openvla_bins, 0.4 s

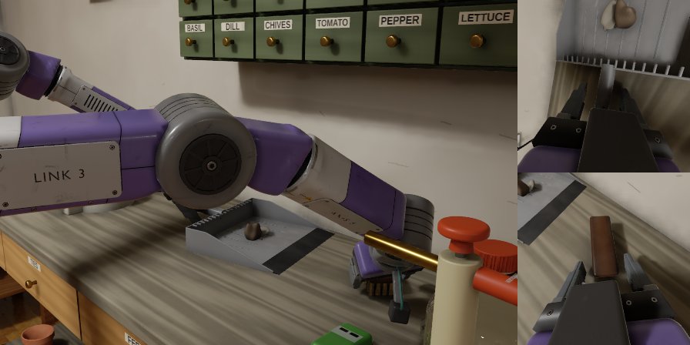R 199 167 851, 7 43 90, 98 -18 1, 72. L -118 83 1153, 49 75 44, -50 66 -56, 60. Camera 403, 0 -97 -24

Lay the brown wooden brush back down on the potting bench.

126 121 125 128 128 128 196 125 122 125 128 128 128 164
